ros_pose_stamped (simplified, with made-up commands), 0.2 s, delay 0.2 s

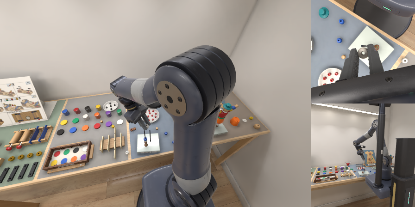R 332 117 198, -30 -34 -89, -75 67 0, 19. Base. Camera 18 138 700, 66 -14 -74, -21 -98 0
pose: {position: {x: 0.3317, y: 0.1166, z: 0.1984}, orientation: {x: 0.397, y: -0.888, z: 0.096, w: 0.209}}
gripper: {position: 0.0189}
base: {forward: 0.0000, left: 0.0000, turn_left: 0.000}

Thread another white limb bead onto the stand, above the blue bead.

pose: {position: {x: 0.3291, y: 0.1326, z: 0.1825}, orientation: {x: 0.383, y: -0.894, z: 0.093, w: 0.212}}
gripper: {position: 0.0100}
base: {forward: 0.0000, left: 0.0001, turn_left: 0.000}
